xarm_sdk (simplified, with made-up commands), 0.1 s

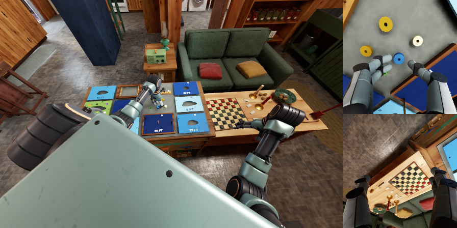R 544 -195 176, 16 0 -99, 0 100 0, 126, tips 0 -75 146, 12 74 147, -12 74 147. L 501 403 46, 0 0 -100, -24 -97 0, 34, tips 0 26 145, 12 -25 147, -12 -25 147. Base. Head 32 58. Camera 112 38 757, 45 28 -85, 53 -85 0
right.set_servo_cartesian([543.7, -195.4, 175.9, 180.0, 8.9, 180.0])
right.set_gripper_position(850)
right.move_thumb(0.0, -74.9, 145.6)
right.move_index(11.5, 73.6, 146.7)
right.move_middle(-11.5, 73.6, 146.7)
left.set_servo_cartesian([500.8, 402.6, 45.7, 179.8, 0.1, -13.7])
left.set_gripper_position(229)
left.move_thumb(0.0, 25.9, 145.1)
left.move_index(11.5, -25.1, 146.6)
left.move_middle(-11.5, -25.1, 146.6)
base.move(0.0, 0.0, 0.0)
head.move(32.1, 58.1)

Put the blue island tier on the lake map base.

right.set_servo_cartesian([543.8, -195.3, 175.9, 179.9, 8.9, 180.0])
left.set_servo_cartesian([501.5, 401.8, 43.4, 179.8, 0.1, -13.6])
left.move_thumb(0.0, 26.2, 145.2)
left.move_index(11.5, -25.4, 146.7)
left.move_middle(-11.5, -25.4, 146.7)
base.move(-0.2, 0.1, 0.0)
